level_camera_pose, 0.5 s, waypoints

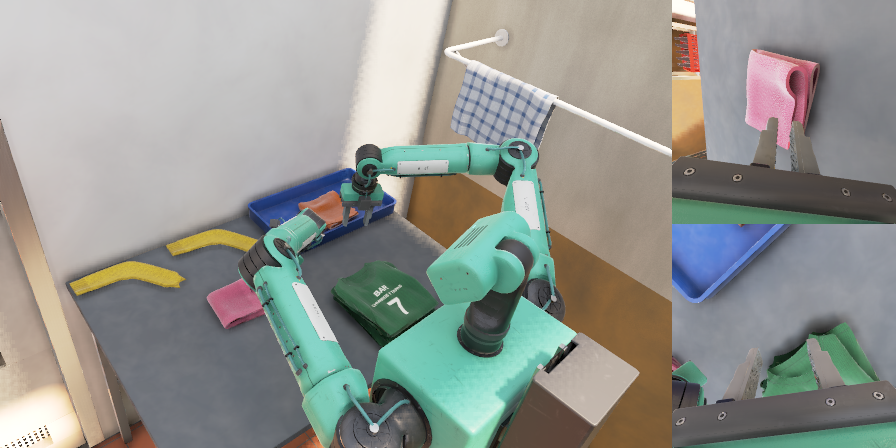R 137 912 1203, -6 100 7, 98 4 20, 50. L -114 1038 1059, -58 72 -39, 60 70 39, 14. Base. Camera 1100, 5 61 79, 100 -9 0
R534728551494600507598504520050 L472760515442572461560570539014 B500500500

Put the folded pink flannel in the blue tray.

R534728550495600507598504520046 L468752513451580465566560545036
